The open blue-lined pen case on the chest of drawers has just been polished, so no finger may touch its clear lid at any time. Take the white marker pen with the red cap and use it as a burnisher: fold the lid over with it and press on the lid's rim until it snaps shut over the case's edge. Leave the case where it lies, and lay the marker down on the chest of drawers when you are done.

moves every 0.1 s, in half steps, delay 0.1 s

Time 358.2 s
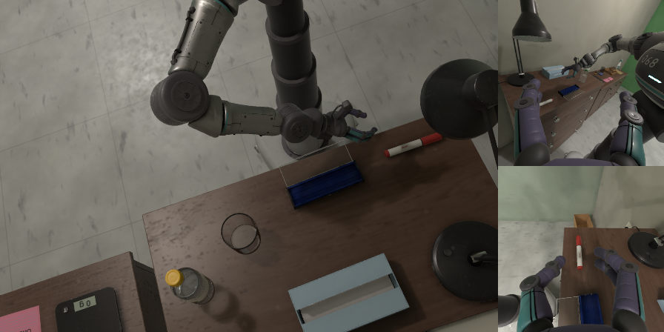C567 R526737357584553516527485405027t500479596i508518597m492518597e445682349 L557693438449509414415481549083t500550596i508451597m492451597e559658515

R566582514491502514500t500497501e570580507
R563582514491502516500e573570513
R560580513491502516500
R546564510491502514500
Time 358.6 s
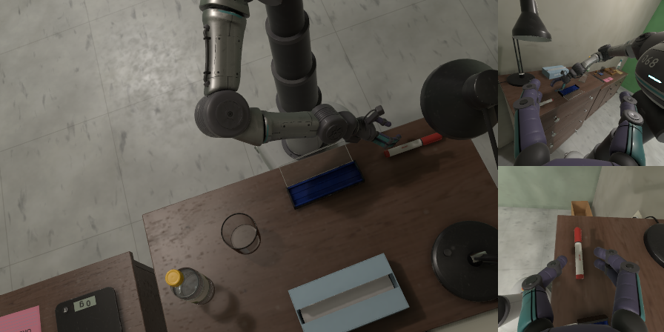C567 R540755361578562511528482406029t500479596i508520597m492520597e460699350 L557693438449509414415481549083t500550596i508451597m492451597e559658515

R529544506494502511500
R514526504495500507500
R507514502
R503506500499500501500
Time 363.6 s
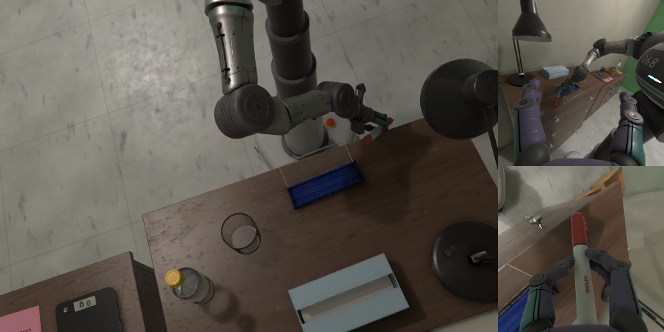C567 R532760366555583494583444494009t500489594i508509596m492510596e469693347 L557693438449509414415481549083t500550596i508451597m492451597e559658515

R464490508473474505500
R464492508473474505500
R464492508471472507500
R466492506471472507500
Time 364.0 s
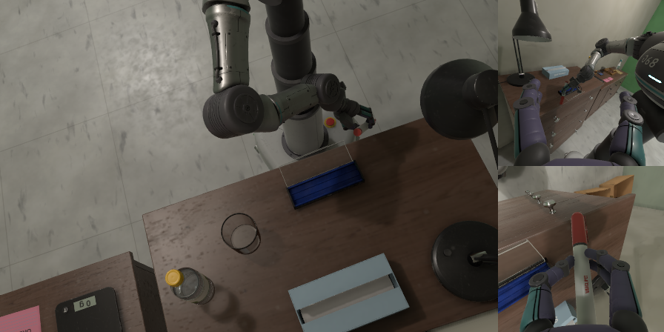C567 R524758368554583487584450522009t500489595i508509596m492510596e464691347 L557693438449509414415481549083t500550596i508451597m492451597e559658515

R463494506471472507500
R463496506474474507500
R464496508474474507500
R466496506471472507500
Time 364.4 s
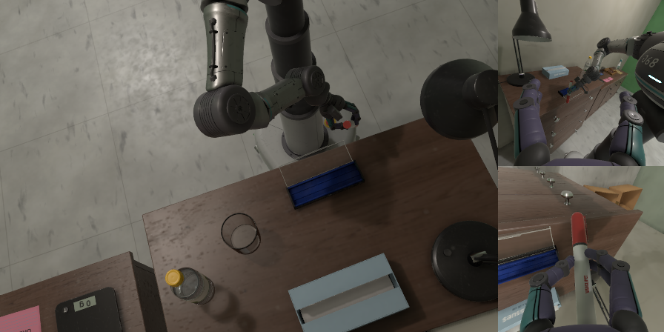C567 R516757369553583481579461548009t500489595i508509596m492510596e460690347 L557693438449509414415481549083t500550596i508451597m492451597e559658515

R466498506471472507500
R466498506471474507500
R466498506473474505500
R467500508473472505500
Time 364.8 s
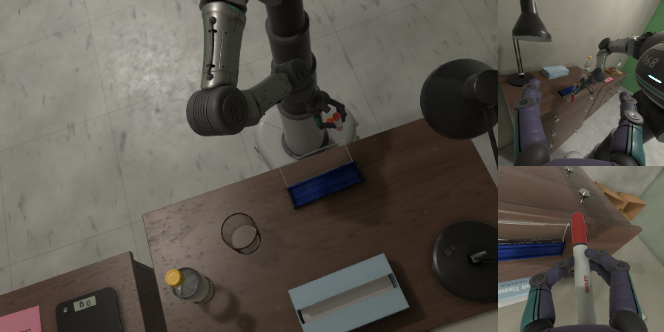C567 R509757370553581474568477569009t500489595i508509596m492510596e457689347 L557693438449509414415481549083t500550596i508451597m492451597e559658515

R468500507471472507500
R468500507471474507500
R471500507473474508500
R473502505474472507500
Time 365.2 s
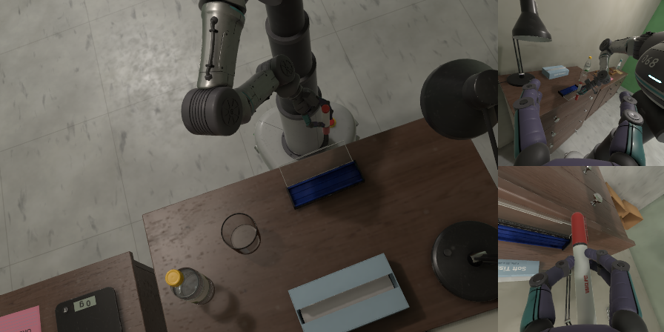C567 R502757372555577469553496585009t500489595i508509596m492510596e455690347 L557693438449509414415481549083t500550596i508451597m492451597e559658515

R473502505473472505500e487508506
R474502504471474507500
R477504504471474507500
R480504504473472505500
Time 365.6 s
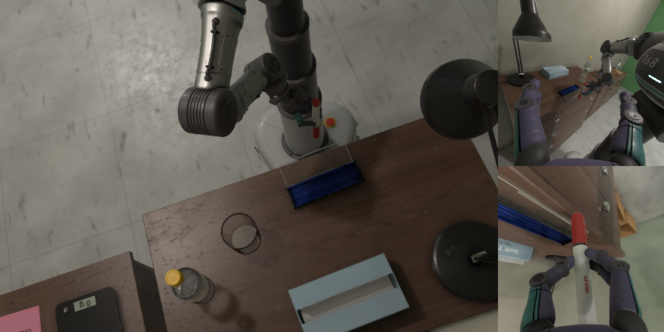C567 R497757373558573465535516592009t500489595i508509596m492510596e453691348 L557693438449509414415481549083t500550596i508451597m492451597e559658515

R480504504473472505500e514506498
R483504505474474507500e539506495
R487504503474476507500t500520489e556508493
R490504501480482504500e547506496
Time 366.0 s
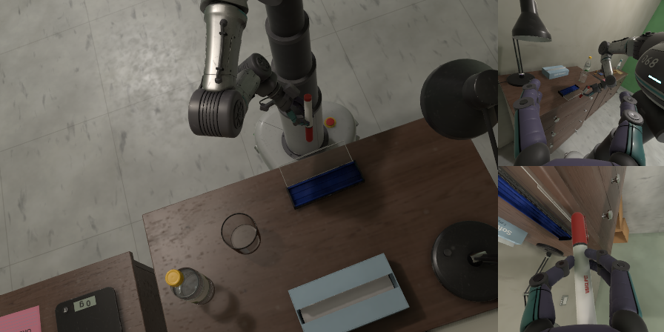C567 R493758374562569463515536592009t500489595i508509596m492510596e457693348 L557693438449509414415481549083t500550596i508451597m492451597e559658515

R494502500487488503500e531504499
R497500500493494501500e521502500
hold
R499500501499498501500e514502501
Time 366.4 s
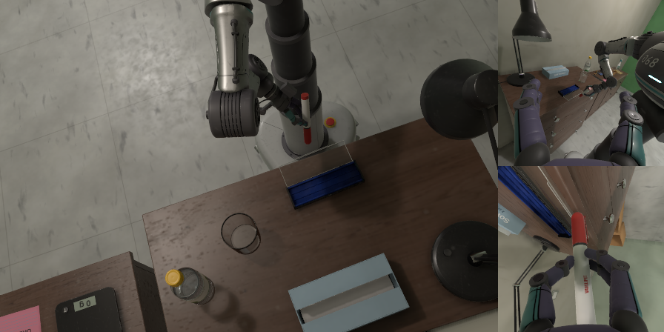C567 R492758374564566462507544589009t500489595i508509596m492510596e464694348 L557693438449509414415481549083t500550596i508451597m492451597e559658515

Re517502501
hold
hold
hold
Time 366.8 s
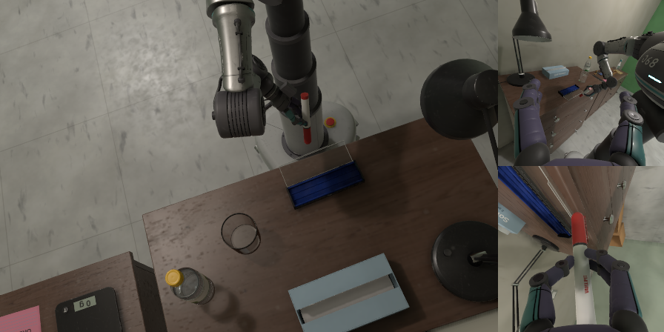C567 R492758374564567462506545589009t500489595i508509596m492510596e467694348 L557693438449509414415481549083t500550596i508451597m492451597e559658515

R504516486503504500500e514500501
R507532472506508500500e528500502
R507530475e525502501
R505520485e521504503
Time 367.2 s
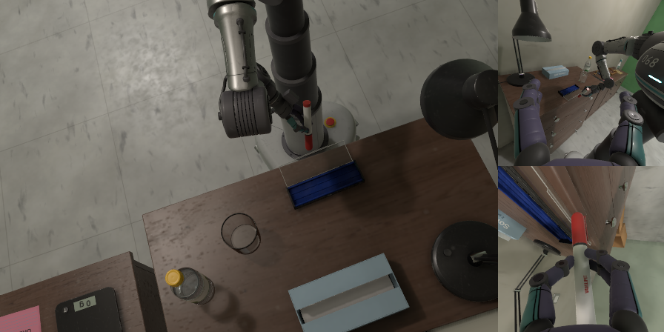C567 R493763370563568462509543590009t500489595i508509596m492510596e470694348 L557693438449509414415481549083t500550596i508451597m492451597e559658515

R502514490e520506504
R500512494e518506505
R502508496e514504504
R501504499e515502502
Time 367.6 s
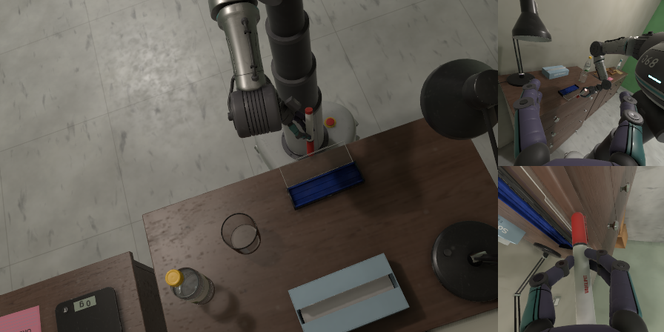C567 R494766368563568462509542590009t500489595i508509596m492510596e474695348 L557693438449509414415481549083t500550596i508451597m492451597e559658515

R501502499e517502504
Rt500522488i500480488m500479488e513500502
R500498497t500520489i500481489m500480489
R500496497t500523486i500479487m500477487
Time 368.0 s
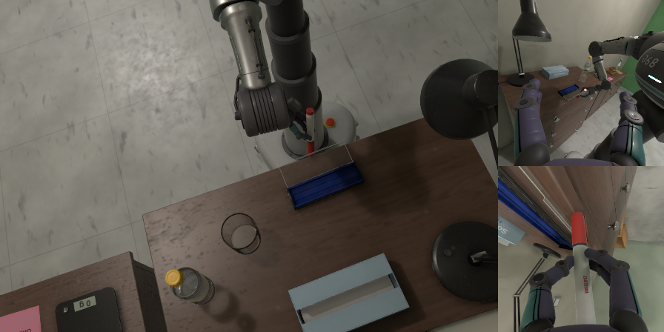C567 R494766368563568462509542590009t500489595i508509596m492510596e477695349 L557693438449509414415481549083t500550596i508451597m492451597e559658515

R500492497t500523487i500480488m500479488e507492499
R500490497t500521489i500481489m500480489e514492501
R502490496e513490499
R502490496e513490499
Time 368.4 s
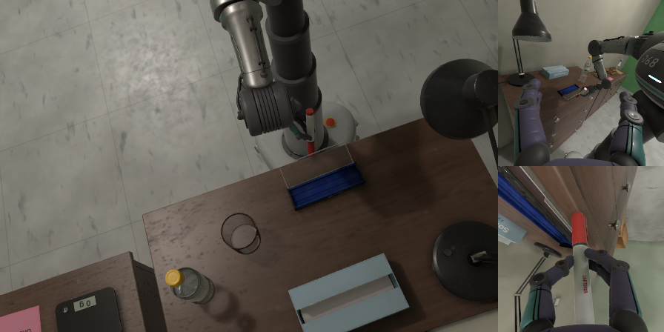C567 R494765367563568462509542590009t500489595i508509596m492510596e478694349 L557693438449509414415481549083t500550596i508451597m492451597e559658515

R502488496
R502486496
R502484493
R502484493
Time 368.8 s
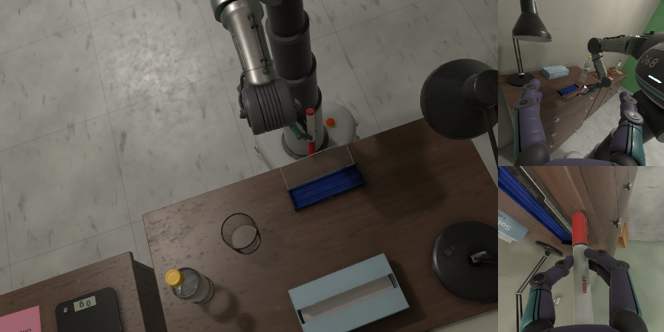C567 R494762366563568462509542590009t500488595i508509596m492510596e480691349 L557693438449509414415481549083t500550596i508451597m492451597e559658515

R502486493
R502490493
R502494496
R500496497
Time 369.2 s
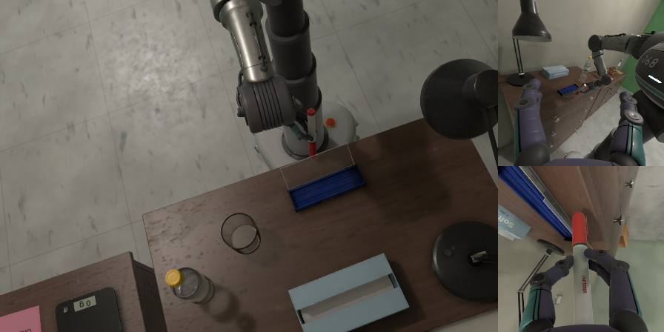C567 R495759365563568462509542590009t500488595i508509596m492510596e479688348 L557693438449509414415481549083t500550596i508451597m492451597e559658515

hold
hold
hold
R503494497497498503500
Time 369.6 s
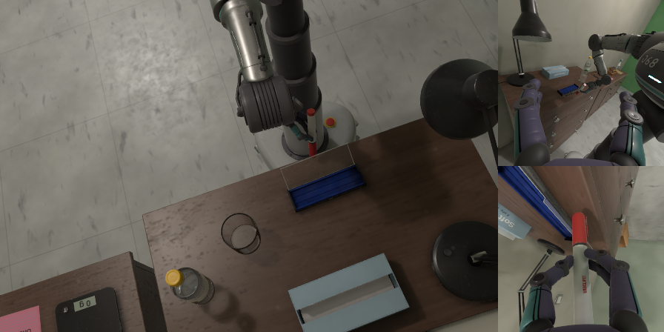C567 R495759365563568462509542590009t500488595i508509596m492510596e479687347 L557693438449509414415481549083t500550596i508451597m492451597e559658515

R505488493494496502500e517486501
R506480486496496501500e525474501
R508476476499498501500
R510482472
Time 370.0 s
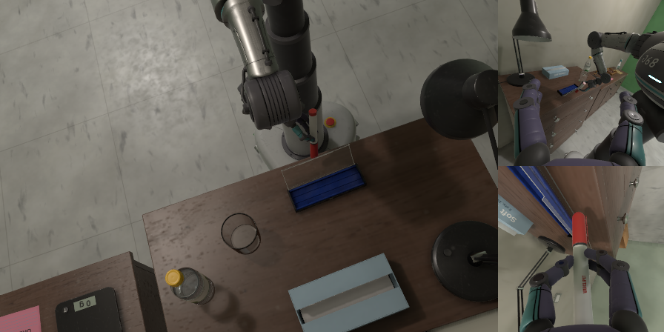C567 R496756362563568461507545589009t500488595i508509596m492510596e482684348 L557693438449509414415481549083t500550596i508451597m492451597e559658515

R509488474
R509492474
R509492471
R511494464504500499500
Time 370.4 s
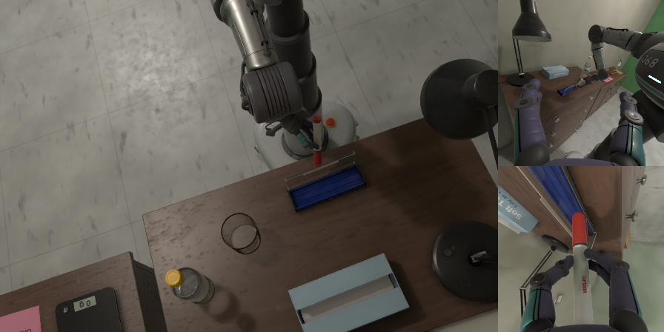C567 R498754356562568461506545589009t500488595i508509596m492510596e483677347 L557693438449509414415481549083t500550596i508451597m492451597e559658515

R511498458513500499500
R511502452520500498500
R513504448524500497500
R515506439531500496500
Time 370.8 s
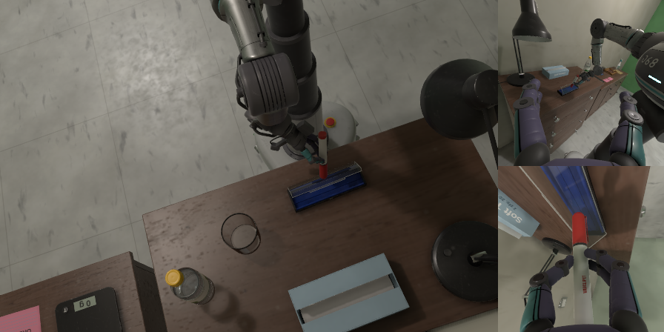C567 R501754347563571469507535593009t500488595i508509596m492510596e482671347 L557693438449509414415481549083t500550596i508451597m492451597e559658515

R514506431534500496500e462482494
R506512447534500499500e458500492
R499518469531502499500e471512494
R497518484523502499500e486516496
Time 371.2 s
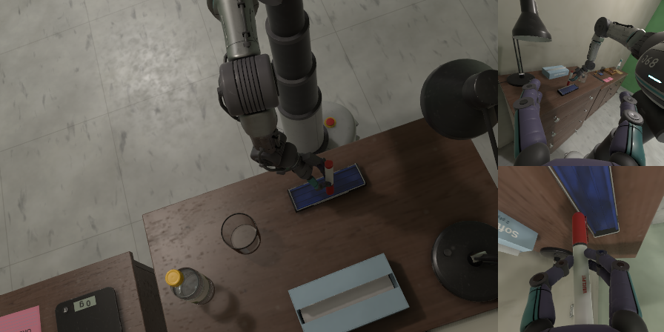C567 R503756336564575486507512599009t500488595i508509596m492510596e475668346 L557693438449509414415481549083t500550596i508451597m492451597e559658515

R499514493514500498500e496514498
R500514497e501516499
R500514500503500500500e499516499
R500512500t500524485i500479487m500479487e499514499
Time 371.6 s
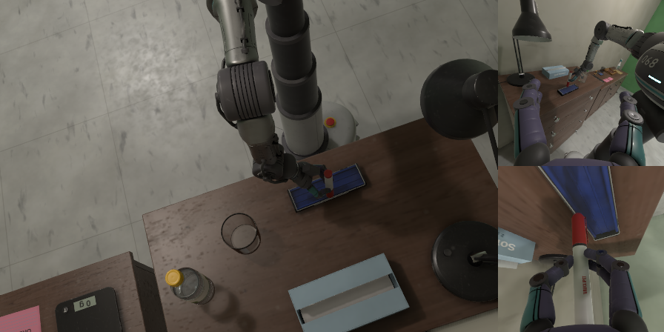C567 R503759334565575493507503600009t500488595i508509595m492509596e474671345 L557693438449509414415481549083t500550596i508451597m492451597e559658516

R499510501t500527481i500477485m500477485
R499510501t500529478i500475483m500475484
R500510500
Rt500529479
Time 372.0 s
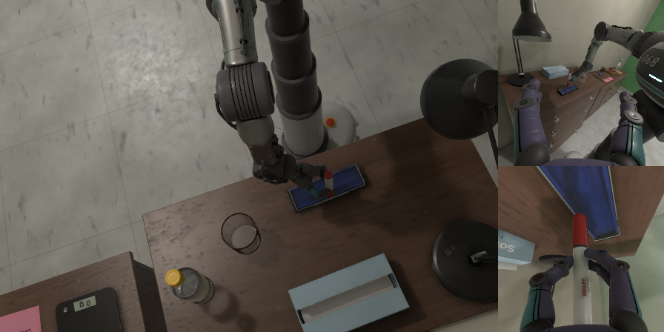C567 R503759334565575493508503600009t500489595i508509595m492509595e473672345 L557693438449509414415481549083t500550596i508451597m492451597e559658515

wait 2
R500500500
R500490500
R501480501
R501472501t500526482i500476484m500476485
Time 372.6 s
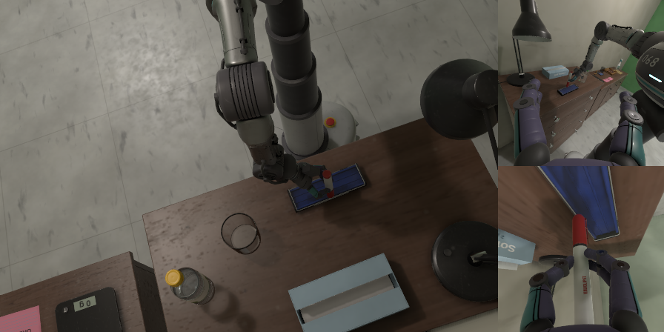C567 R503759334565576493508502600009t500489595i508509595m492509596e473671345 L557693438449509414415481549083t500550596i508451597m492451597e559658515

R503476503506506498500t500521489i500481488m500481489
R505486503513512499500i500481489m500481490
R508492506521518500500t500521489
R512492508526524499500
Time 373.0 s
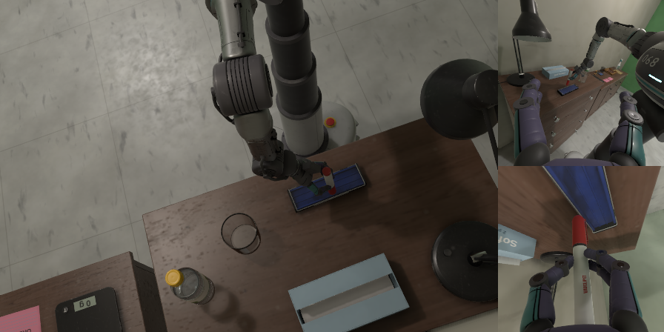C567 R503754334565576494512498599009t500488595i508508595m492509596e473667346 L557693438449509414415481549083t500550596i508451597m492451597e559658515

R515492508527526500500
R516492509527526500500
R519494512528528499500
R522496513528528499500
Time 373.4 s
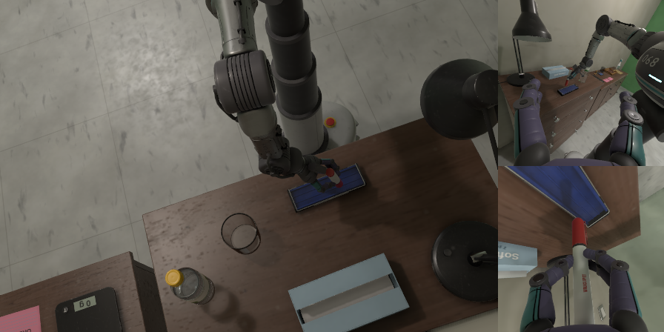C567 R507753336564577497529479593009t500488595i508508595m492509596e474665346 L557693438449509414415481549083t500550596i508451597m492451597e559658515

R522498513528528499500
R523498514528526499500
R526500514530526500500
R527502516528526502500
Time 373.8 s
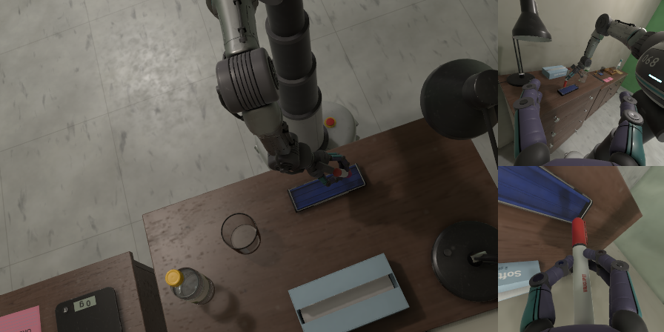C567 R511752339564576500547460579009t500488595i508508595m492509596e475665346 L557693438449509414415481549083t500550596i508451597m492451597e559658515

R529504517527528500500
R529504517528528499500
R530506516528528499500
R530506516528526499500
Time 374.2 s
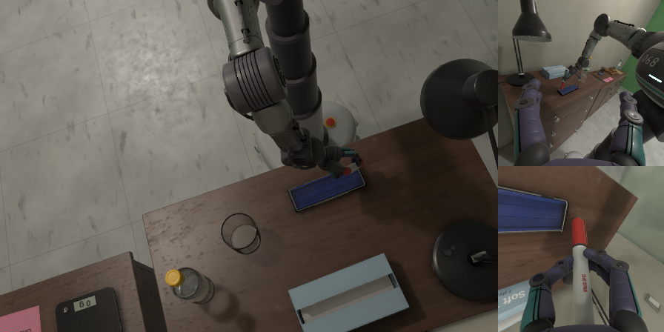C567 R517753342564576503561446558009t500488595i508508595m492509596e478666346 L557693438449509414415481549083t500550596i508451597m492451597e559658515

R530508519528526499500
R533510519528526499500
R533510519527528500500
R533510519528528502500
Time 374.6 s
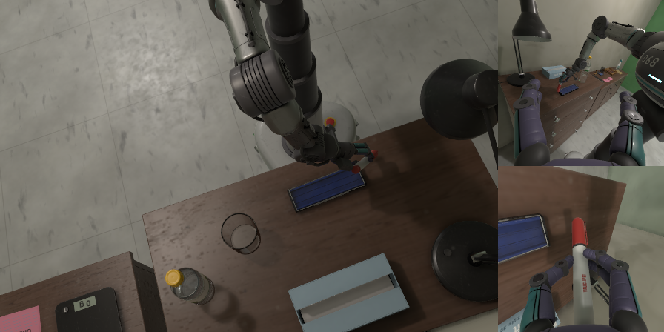C567 R524755346566575506570436532009t500488595i508508595m492509596e481669347 L557693438449509414415481549083t500550596i508451597m492451597e559658515

R532512517530526500500t500522487i500483490
R532514517528526499500
R531514520528528499500
R531514520528528499500
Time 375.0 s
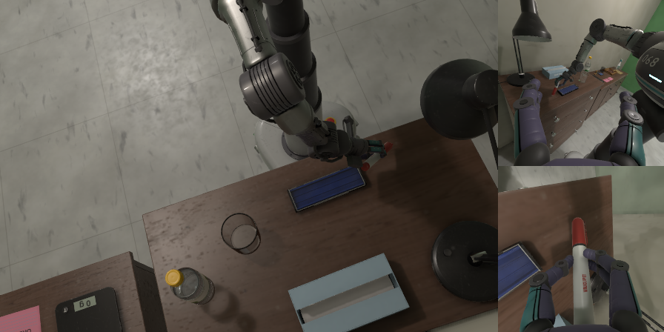C567 R531758350567574509574432504009t500488595i508508595m492509596e484673347 L557693438449509414415481549083t500550596i508451597m492451597e559658515

R532516517527526500500
R529516517527526500500
R529516517528528499500
R529518517528528499500
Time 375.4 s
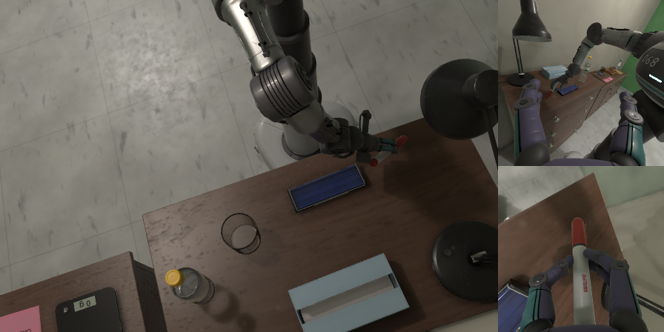C567 R538761354569572510572435475009t500488595i508508595m492509596e487679349 L557693438449509414415481549083t500550596i508451597m492451597e559658515

R527518516528526499500
R527518516528526499500
R525518516528528499500
R523518514528528502500
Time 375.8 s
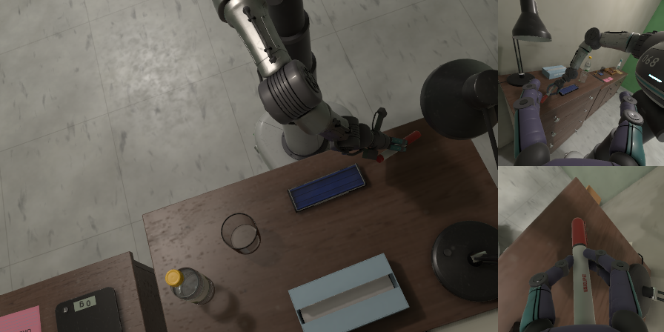C567 R544765358572569511563442448009t500488595i508508595m492509596e490685351 L557693438449509414415481549083t500550596i508451597m492451597e559658515

R523518514528526502500
R522520513528526499500
R518520511528528499500
R516520509528528499500
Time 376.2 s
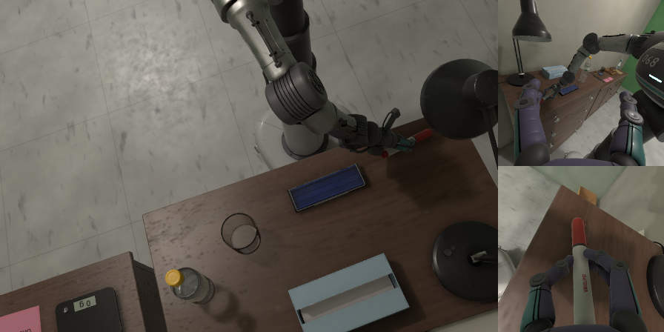C567 R549769361573567511551456426009t500488595i508508595m492509596e492691353 L557693438449509414415481549083t500550596i508451597m492451597e559658515

R515518508527526500500e498532510
R512518508524524500500
R508514506518520500500
R505512503514514498500
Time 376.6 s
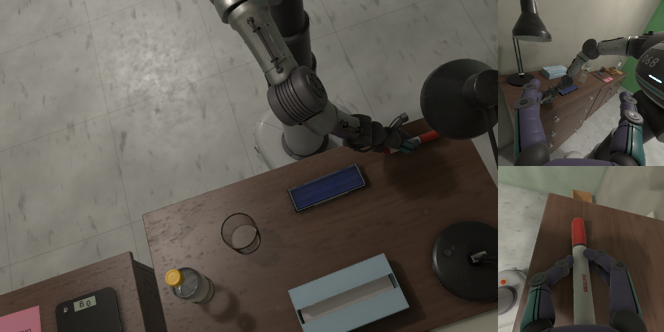C567 R552773362575565509535472410009t500488595i508508595m492509596e492697355 L557693438449509414415481549083t500550596i508451597m492451597e559658515

R501514501
R500518500503502500500
R500516500
R500510500
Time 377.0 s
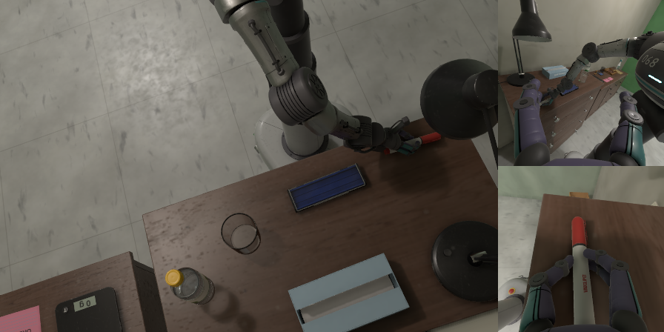C567 R553776363576564509529479407009t500488595i508508595m492509596e492701357 L557693438449509414415481549083t500550596i508451597m492451597e559658515

R499506501
hold
Rt500525484i500480488m500478486
R500502500t500527481i500478486m500476484
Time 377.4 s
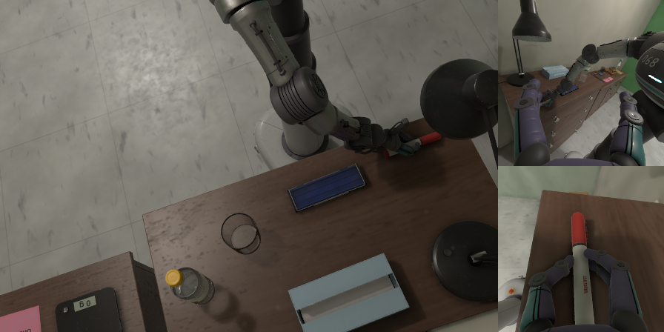C567 R553778363577564509529479407009t500488595i508508595m492510596e492702358 L557693438449509414415481549083t500550596i508451597m492451597e559658515

Rt500529478i500476484m500474482
hold
Rt500523486i500481489m500479488
Rt500509497i500493497m500492497
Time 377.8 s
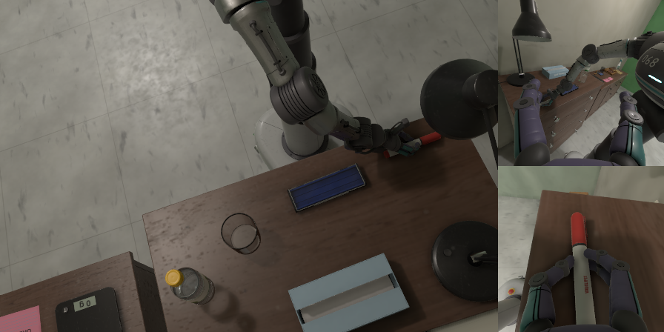C567 R553778363577564509529479407009t500489595i508509595m492510596e493702358 L557693438449509414415481549083t500550596i508451597m492451597e559658515

Rt500499500i500500501m500501500
Ri500501500
Rt500499500
Rt500499500i500501500m500500499
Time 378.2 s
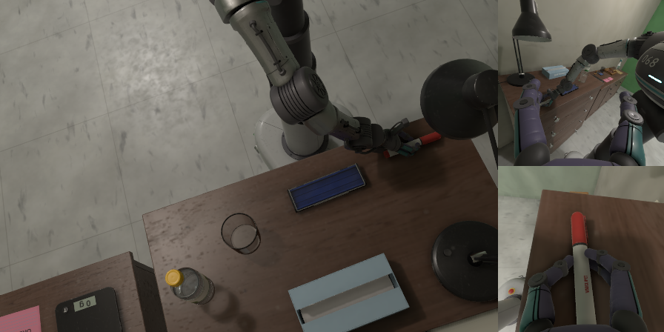C567 R553778363576564509529479407012t500487595i508509595m492512597e493702358 L557693438449509414415481549083t500550596i508451597m492451597e559658515

Rt500497500i500503500m500502500
Rt500492500i500509501m500508500
Rt500487500i500515501m500512500
Rt500481500i500515501m500513500
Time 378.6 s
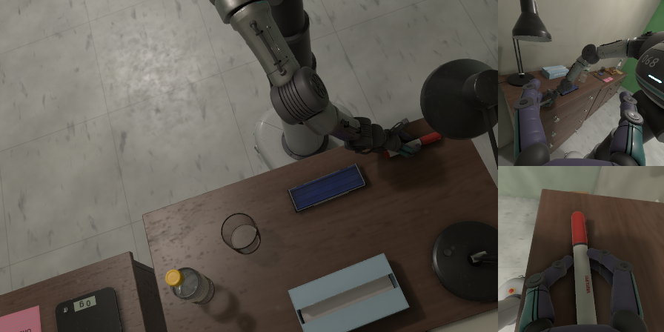C567 R553778363576564509529479407017t500485595i508513595m492515596e493702358 L557693438449509414415481549083t500550596i508451597m492451597e559658515

Rt500478500i500513501m500512500
Rt500479499
Rt500480499i500504500
Rt500483499
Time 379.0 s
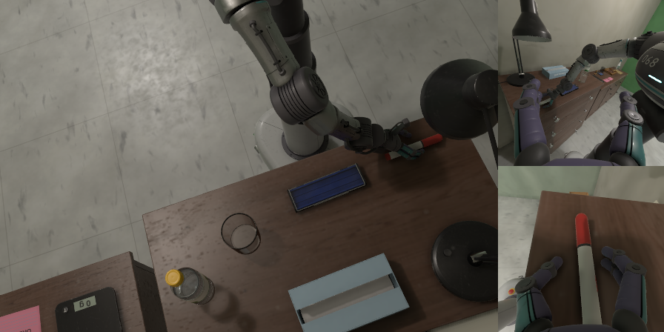C567 R553777363577564509529479407045t500472595i508529597m492528597e493702358 L557693438449509414415481549083t500550596i508451597m492451597e559658515

Rt500484499
Rt500486499
R497504503t500487499
R497488503t500488499
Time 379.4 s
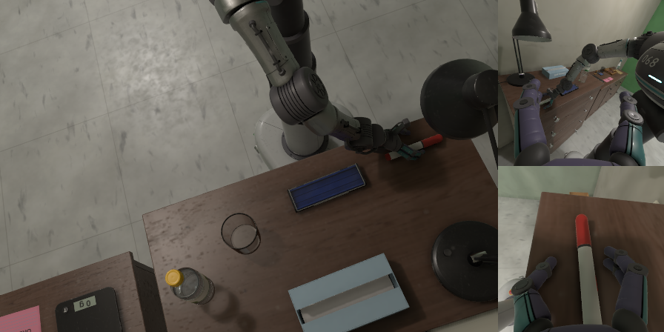C567 R553777363577564509528479406052t500466595i508530597m492530596e492702358 L557693438449509414415481549083t500550596i508451597m492451597e559658515

R493466501t500490499
R483440499t500503501
R470424497t500511502
R462422496t500512501
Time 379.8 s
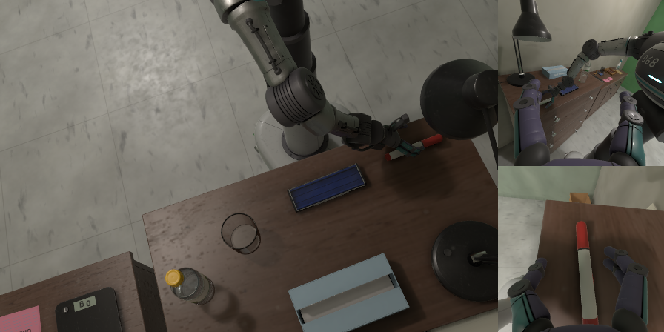C567 R552770363576564509529479407062t500457595i508530597m492530596e490695354 L557693438449509414415481549083t500550596i508451597m492451597e559658515

R459428496
R465444497t500504500
R473464497
R483482499
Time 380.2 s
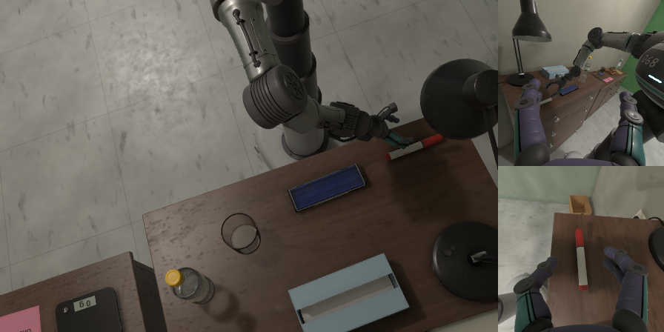C567 R544756362576564509529478407051t500468596i508530597m492530596e483681347 L557693438449509414415481549083t500550596i508451597m492451597e559658515

R494494500
hold
hold
hold
